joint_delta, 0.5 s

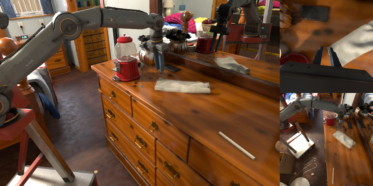R joints -35 49 51 4 71 -8, 734 483 911, 9 15 -98, 68 -73 -5, 28. Torso joints 486. Camera 785 -546 1328, -15 86 -49, 99 15 -4

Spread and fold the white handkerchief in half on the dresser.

R531576347394497715514
